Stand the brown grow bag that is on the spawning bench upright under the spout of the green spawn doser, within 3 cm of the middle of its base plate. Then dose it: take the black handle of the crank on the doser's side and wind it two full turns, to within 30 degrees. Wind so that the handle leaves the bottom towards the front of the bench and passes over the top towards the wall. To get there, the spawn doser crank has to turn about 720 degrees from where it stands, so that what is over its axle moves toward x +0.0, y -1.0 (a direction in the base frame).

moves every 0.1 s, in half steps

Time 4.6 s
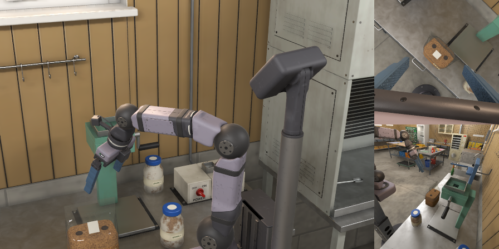C523 R427697594465588531553491584128e522638540

hold
R500502500497506502500
R500504503492516509500
R498504504486528514500
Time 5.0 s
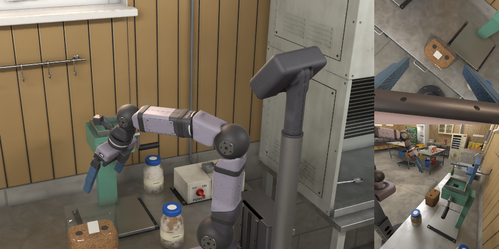C523 R427697594464588530560497580128e522638540

R499506506481540518500
R499510506475552523500
R499512508467564529500
R500512510461572531500
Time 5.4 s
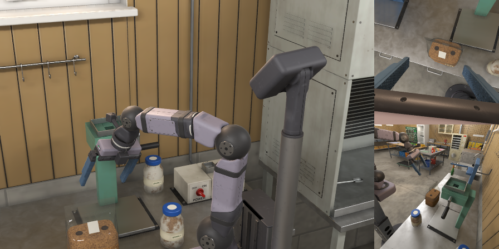C523 R427699596459587527585525547128e522639539

R499512511458574531500
R497514510455574530500
R497514510454574529500
R499514511454572529500
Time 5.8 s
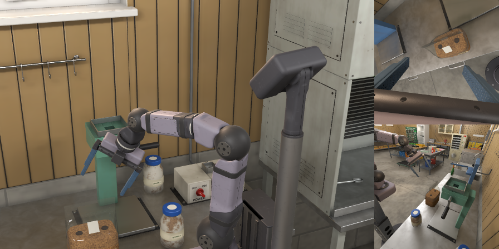C523 R426702598453586522585550484128e522639538

R499514511453570527500
R500514510451570526500
R497514510450570524500
R499514511447570524500
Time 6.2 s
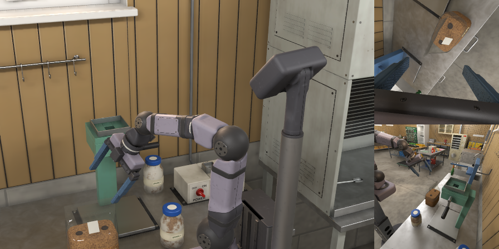C523 R426705600446583516551547428128e521638537

R499514511445570523500
R499514511443568522500
R499516511444566519500
R499516511441566519500
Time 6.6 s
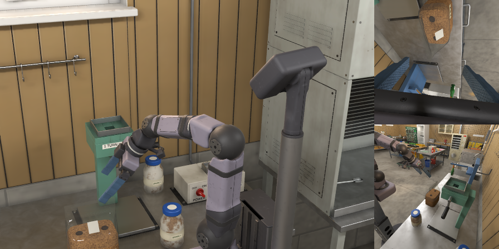C523 R426708603440579510501514401128e518638538

R497516512440564517500
R497516512438562515500
R498514514438562515500
R500516513436562515500
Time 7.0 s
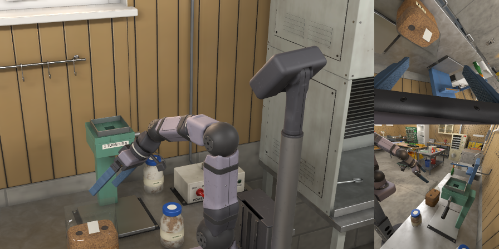C523 R425712606434575504457466416128e515638542

R500516513434560514500
R498518514432558510500
R498518514429556510500
R498516514429554510500
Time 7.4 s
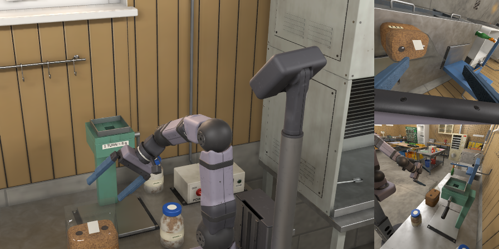C523 R425716609427569496436430469128e511638548

R500518516428552508500
R500518516425550505500
R499520518424548504500
R499522518424546504500
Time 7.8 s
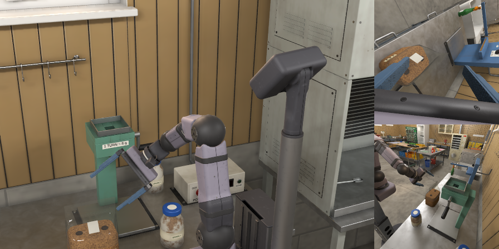C523 R425720612422561487439429534128e508639558

R499522518421544503500
R499524521417540502500
R499526524417536502500
R500528526422528501500
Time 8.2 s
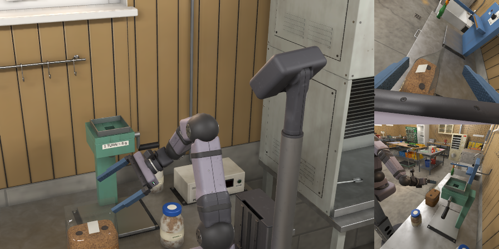C523 R425726617416549477457466584128e504644573

R501528527426522503500
R501526524442512505500
R500522520462504507500
R500514513479500506500
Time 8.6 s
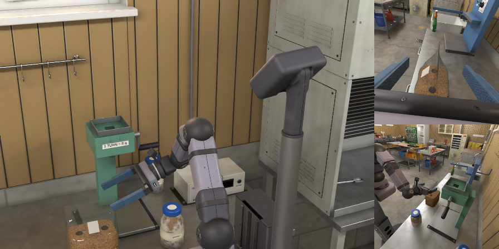C523 R425731622413535466464499593128e502654589

hold
hold
hold
hold
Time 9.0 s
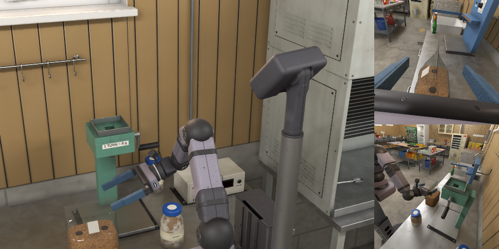C523 R425731622412534466464500593128e502656591

R485506494500500500484
R467514488500500500460
R450522481500502500464
R441524480502502499470
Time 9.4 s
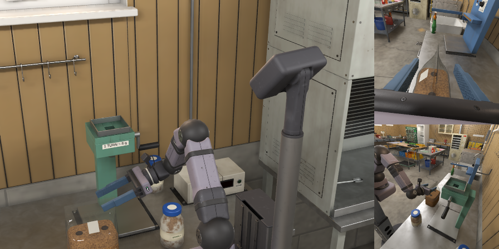C523 R417734619412534467464500593069e498657591

R440524479
R446524479500500500489
R458518485
R471512489500502500497
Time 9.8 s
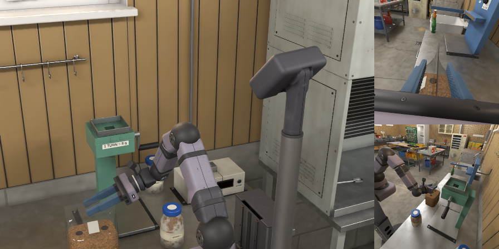C523 R407739615412534467465500593045e492659591

R484506492
R492504496500500500500
hold
hold
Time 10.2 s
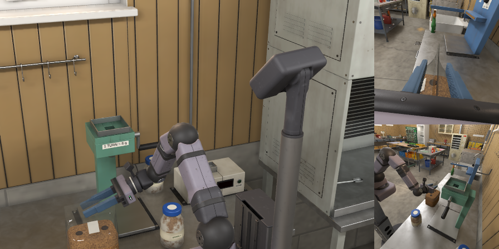C523 R405740615412534467465500594045e491659591

R500500500500500500460
R500500500500500500460
R500500500500500500485
hold
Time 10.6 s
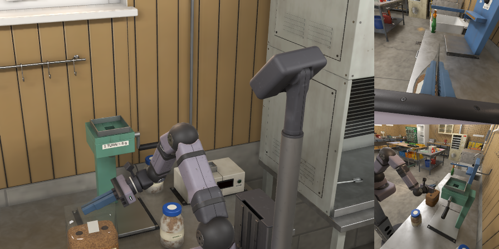C523 R405740614412534467464499593005e491659591

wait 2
R498488501
R498476501
R499456506497504500500
R504438512500508500500
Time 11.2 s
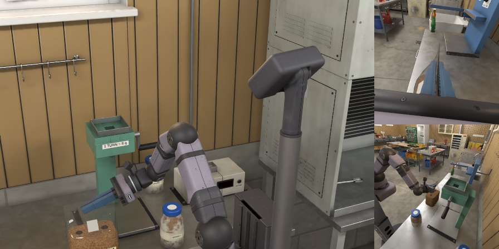C523 R404738615412536467466502594005e491658589

R508442532502518506500
R512458554502528506500
R513476569501534502500
R514482570500536500500
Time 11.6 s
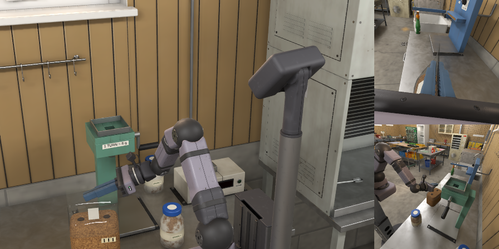C523 R406731625407535485484500599005e495653585

R518486568500536500500
R516486569498536501500
R516486572498538501500
R516484569501538502500
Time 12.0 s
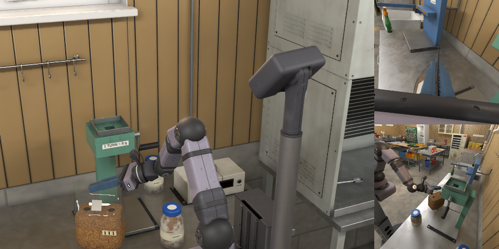C523 R408731641407535511512500599005e496651583

R517484563500536500500
R516484559498532501500
R514484547498526501500
R511484537500520503500
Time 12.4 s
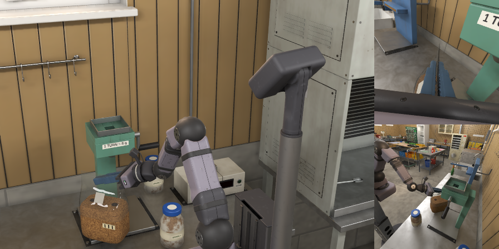C523 R411731654412535534536500593005e496651582

R509484521501514502500
R507482512501508502500
R505482503498504501500
R503482500
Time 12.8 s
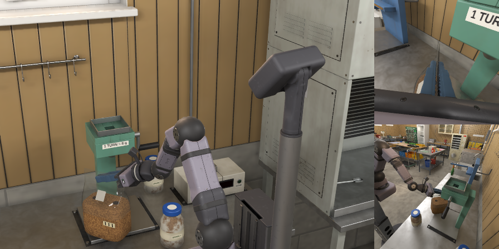C523 R412732657416536540543500590005e495650581

R502480499
hold
hold
hold
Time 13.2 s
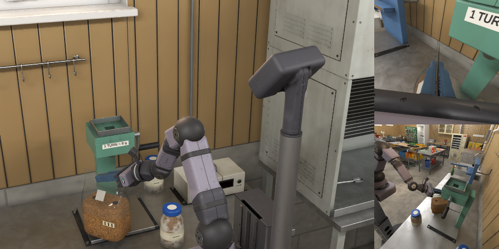C523 R412732658416536540543500590005e495651581

R503478498502500503500
R502474496
R503474495
R503476495
